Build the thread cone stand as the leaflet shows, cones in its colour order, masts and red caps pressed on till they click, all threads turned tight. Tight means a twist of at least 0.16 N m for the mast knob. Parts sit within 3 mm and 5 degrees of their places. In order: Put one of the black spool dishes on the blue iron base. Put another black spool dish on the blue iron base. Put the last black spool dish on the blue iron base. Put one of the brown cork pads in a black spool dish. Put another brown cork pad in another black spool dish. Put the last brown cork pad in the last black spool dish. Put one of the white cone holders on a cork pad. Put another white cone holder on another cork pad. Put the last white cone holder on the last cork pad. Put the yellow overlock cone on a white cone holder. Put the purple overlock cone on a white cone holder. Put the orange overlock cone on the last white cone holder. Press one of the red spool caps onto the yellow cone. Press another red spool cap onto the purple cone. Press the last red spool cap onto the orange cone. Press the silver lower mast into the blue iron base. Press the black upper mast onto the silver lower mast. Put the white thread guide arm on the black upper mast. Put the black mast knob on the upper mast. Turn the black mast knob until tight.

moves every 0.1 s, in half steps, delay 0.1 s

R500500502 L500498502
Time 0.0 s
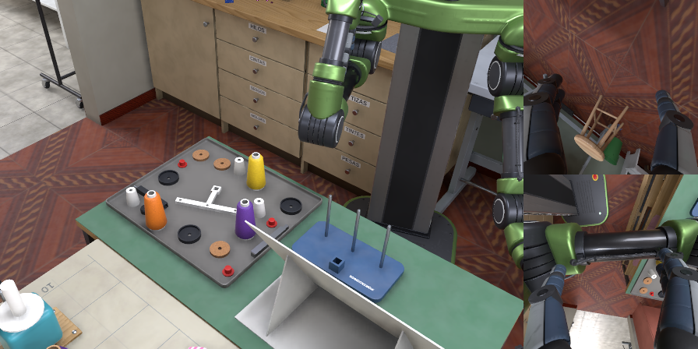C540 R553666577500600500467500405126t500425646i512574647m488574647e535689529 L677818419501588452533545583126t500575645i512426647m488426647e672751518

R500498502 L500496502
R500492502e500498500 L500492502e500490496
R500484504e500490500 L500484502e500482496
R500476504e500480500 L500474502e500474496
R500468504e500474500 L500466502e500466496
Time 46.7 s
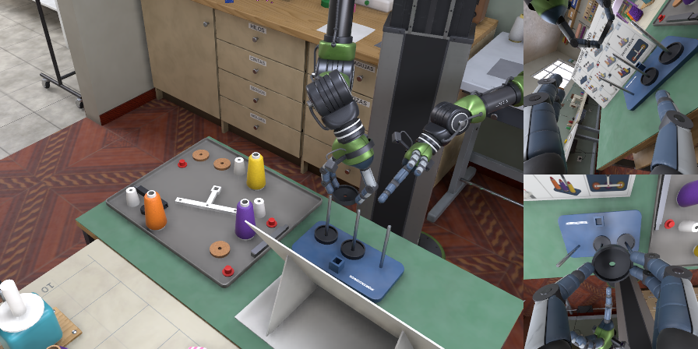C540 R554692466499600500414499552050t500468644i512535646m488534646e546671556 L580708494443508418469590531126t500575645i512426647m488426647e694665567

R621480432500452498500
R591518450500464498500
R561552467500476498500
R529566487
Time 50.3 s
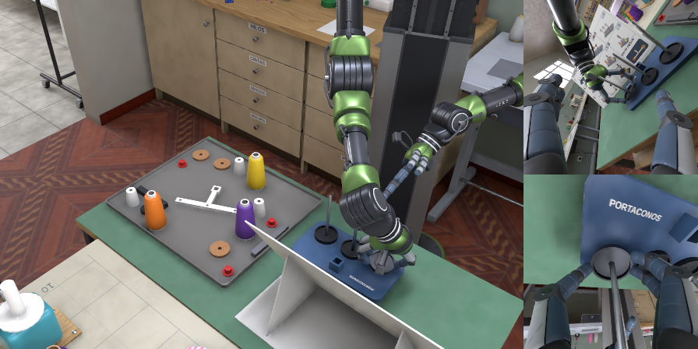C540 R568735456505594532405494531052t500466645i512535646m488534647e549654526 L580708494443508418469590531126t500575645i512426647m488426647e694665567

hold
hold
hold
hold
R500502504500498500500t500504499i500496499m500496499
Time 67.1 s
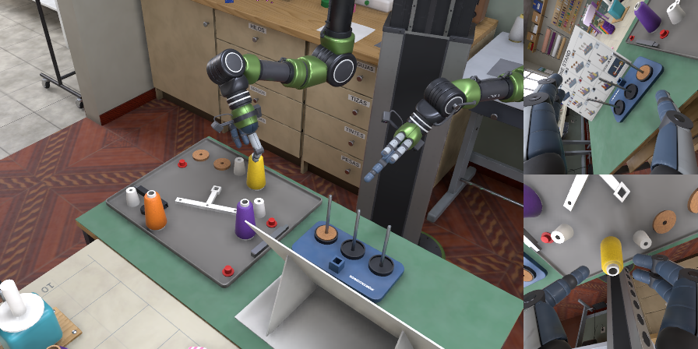C540 R483711538507600505455499589057t500463635i512537637m488537637e547676586 L569701501432528432486586549126t500575645i512426647m488426647e688668564

R393502623490516515500
R415532602491512513500
R442568577495508509500
R471608548
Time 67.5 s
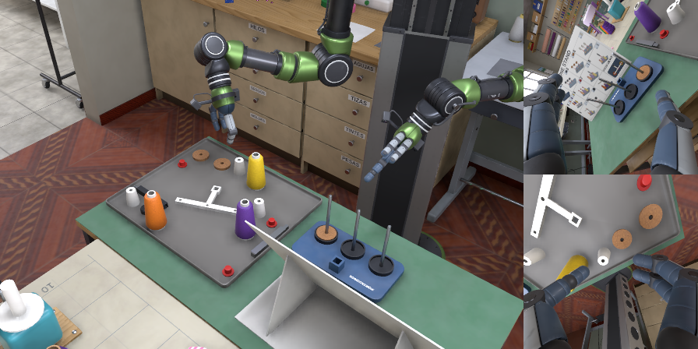C540 R470715553501600500460501592057t500463635i512537637m488537637e545676586 L568701501433529432486586549126t500575645i512426647m488426647e688668564

R489628523
R497614508
R502584502
R502546500
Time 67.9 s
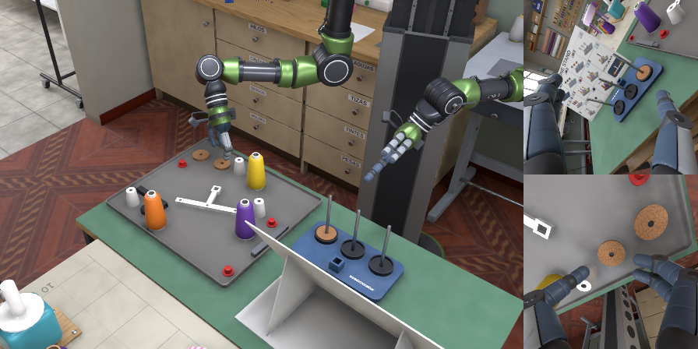C540 R468735556500600500461500592057t500463635i512537637m488537637e546676586 L568701501433529432486586549126t500575645i512426647m488426647e688668564

hold
hold
hold
hold
R500504500
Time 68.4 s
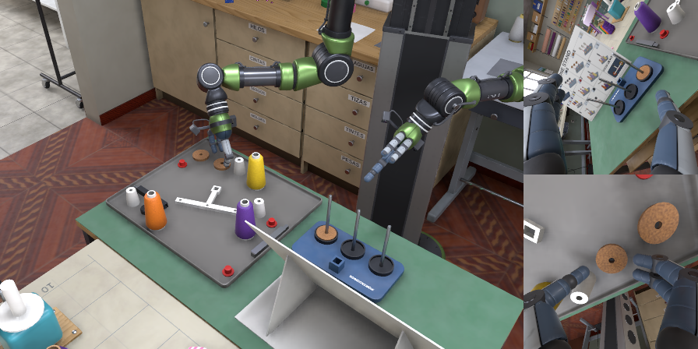C540 R468736556500600500461500592057t500463635i512537637m488537637e546676586 L569701501433529432486586549126t500575645i512426647m488426647e688668564

R498510500
R498518500
R498524500
R500524500
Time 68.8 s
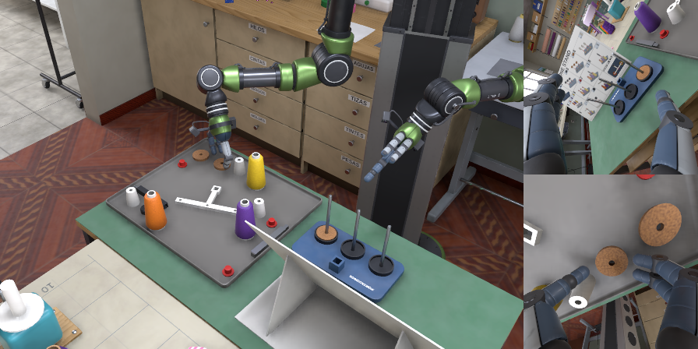C540 R468739556500600500461500592057t500463635i512537637m488537637e546676586 L568701501433529432486586549126t500575645i512426647m488426647e688668564

R502520500
hold
hold
hold
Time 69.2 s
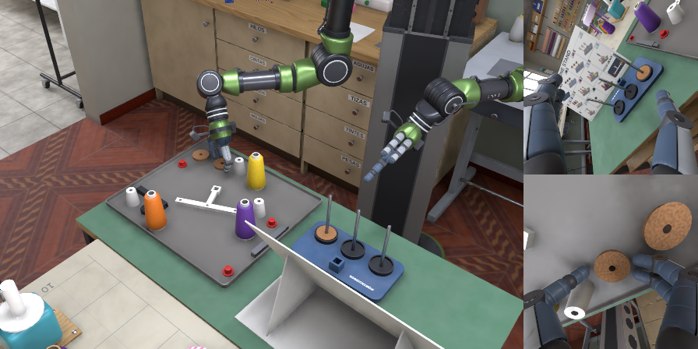C540 R468741556500600500461500592057t500463635i512537637m488537637e546676586 L568701501433529432486586549126t500575645i512426647m488426647e688668564

hold
R500502502t500508494i500491494m500491494
Rt500512494i500488494m500488494
R500504502t500511495i500489495m500489495
R502504500t500508498i500492498m500492498
R502506500t500508499i500492499m500492499
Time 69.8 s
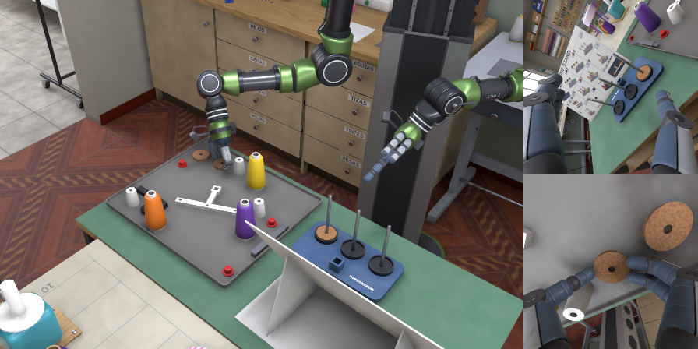C540 R468742556500600500461500592035t500474630i512526631m488526631e545676586 L568701501433529432486586549126t500575645i512426647m488426647e688668564

Rt500502499i500498499m500498499
Rt500504498i500496498m500496498
Rt500506497i500495497m500495497
hold
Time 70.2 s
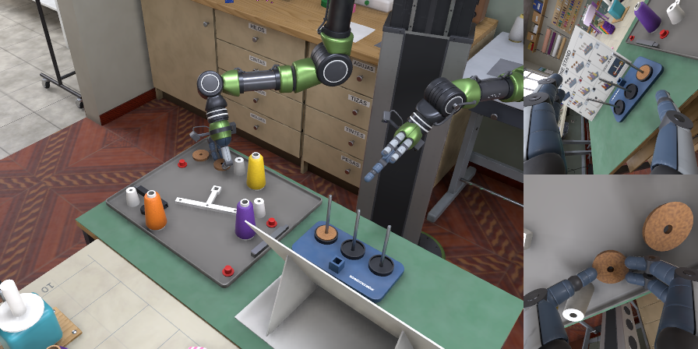C540 R468742556500600500461500592035t500474629i512526631m488526631e545676586 L569701501433528432486586549126t500575645i512426647m488426647e688668564

hold
R502496502t500505498
R502488502
R502478502
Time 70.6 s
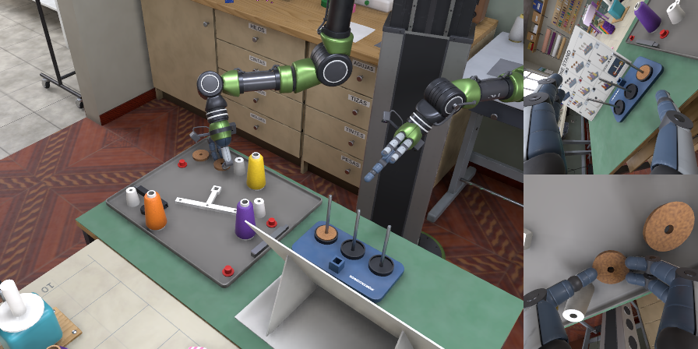C540 R468741556500600500461500592035t500474629i512526631m488526631e546676586 L568701501433529432486586549126t500575645i512426647m488426647e688668564

R500466500
R500446500
R502430500
R502416502
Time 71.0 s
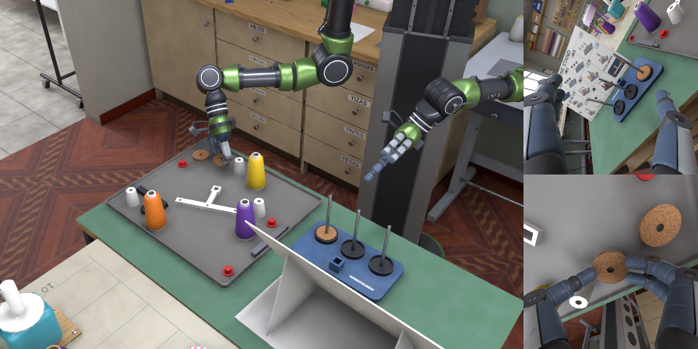C540 R468734556500600500461500592035t500474629i512526631m488526631e546676586 L568701501433529432486586549126t500575645i512426647m488426647e688668564

R502410502
R502408502
R506410495
R522420479500498498500
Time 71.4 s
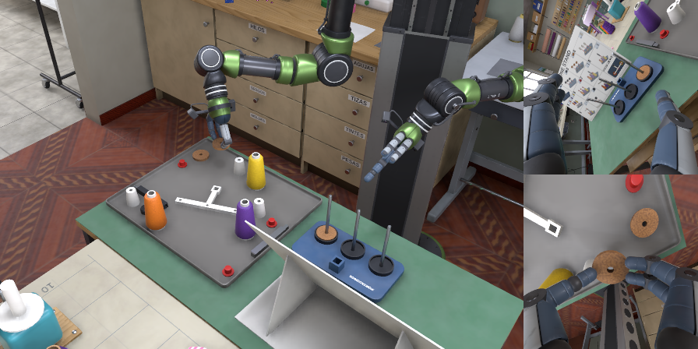C540 R468718555499600500461500592035t500474629i512526631m488526631e546676586 L568701501433528432486586549126t500575645i512426647m488426647e688668564

R543434457500494498500
R573452431500490500500
R596466409500486500500
R611476395500484500500
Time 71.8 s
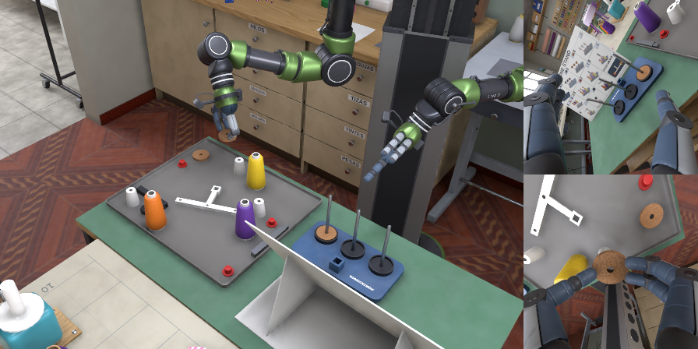C540 R477711546499600500457499590035t500474629i512526631m488526631e550676587 L568701501433529432486586549126t500575645i512426647m488426647e688668564

R617480390500484498500
R616482388498484498500
R614480389498484498500
R616480386498484498500
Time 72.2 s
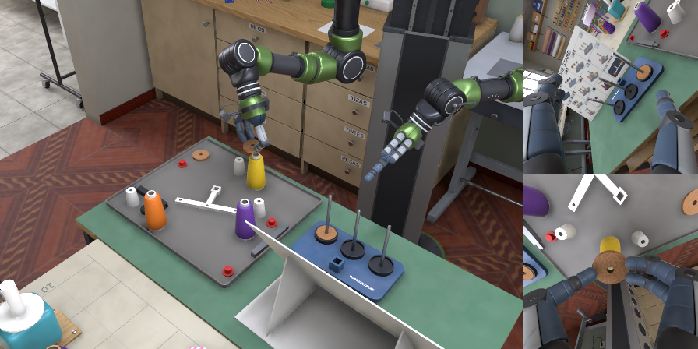C540 R496707528500600501449499586035t500474629i512526631m488526631e554676590 L569701501433528432486586549126t500575645i512426647m488426647e688668564

R616480386498484498500
R616480386498484498500
R616482386498484498500
R616482386498484498500
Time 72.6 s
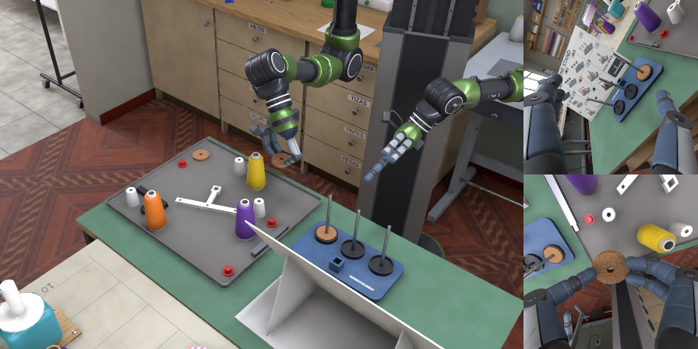C540 R517704506500600501440499580035t500474629i512526631m488526631e551676589 L569701501433529432486586549126t500575645i512426647m488426647e688668564

R616480386498484498500
R616480386498484498500
R616480386498484498500
R616480386498484498500
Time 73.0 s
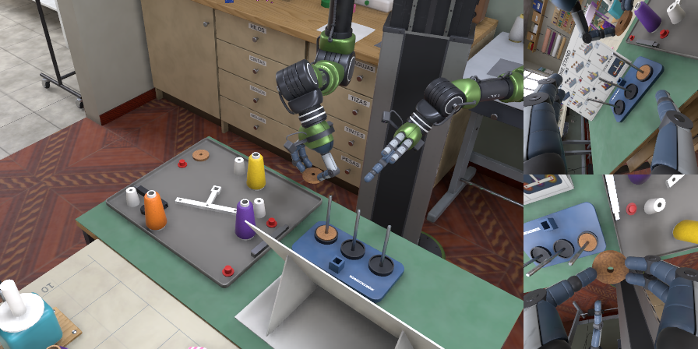C540 R533701490500600501434499575035t500474629i512526631m488526631e547676579 L569701501433529432486586549126t500575645i512426647m488426647e688668564

R612482389498484498500
R602494400498486498500
R583510418498490498500
R555522448498494500500
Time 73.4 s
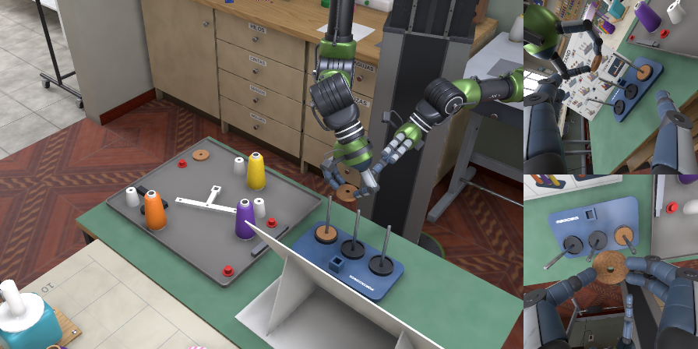C540 R550700473500600501428499569035t500474629i512526631m488526631e547673565 L569701501433529432486586549126t500575645i512426647m488426647e688668564

R529526473
R511518489498498500500
R502510498
hold
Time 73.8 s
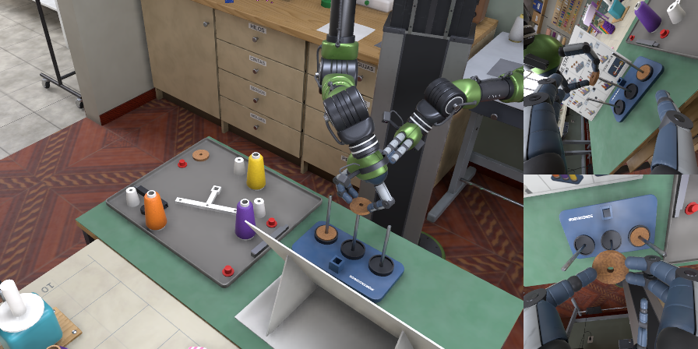C540 R554703469500600500427499568035t500474629i512526631m488526631e547673563 L569701501433528432486586549126t500575645i512426647m488426647e688668564

R500500502498500498500
hold
R500498502
hold
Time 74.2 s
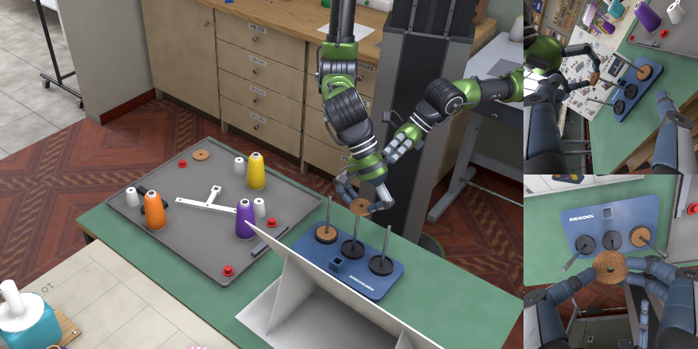C540 R554704469500600500427500568035t500474629i512526631m488526631e547673564 L569701501433529432486586549126t500575645i512426647m488426647e688668564

hold
hold
R498498502
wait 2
R498500502
R498504504
R496510504
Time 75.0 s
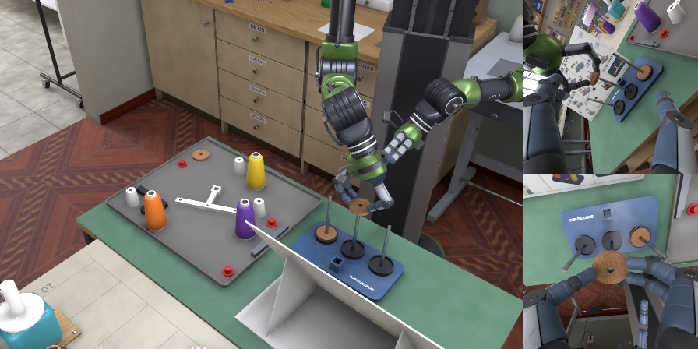C540 R553704469500600500427500568035t500474629i512526631m488526631e547673564 L569701501433529432486586549126t500575645i512426647m488426647e688668564

R496516504
R498526504
R498534504
R500544502506500497500
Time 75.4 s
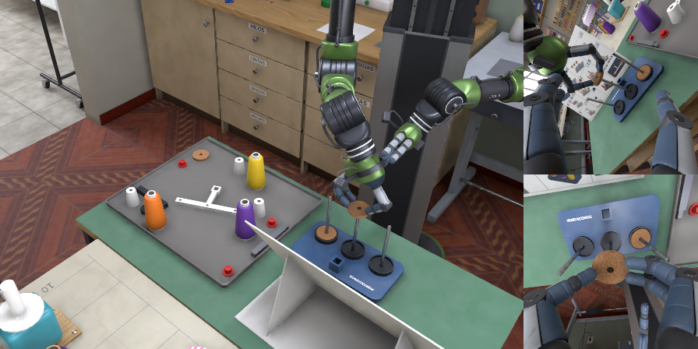C540 R553708470500600500427500568035t500474629i512526630m488526631e547673565 L569701501433529432486586549126t500575645i512426647m488426647e688668564

R500552502511500495500
R498554500521500490500
R498554498528500485500
R498552496536500480500
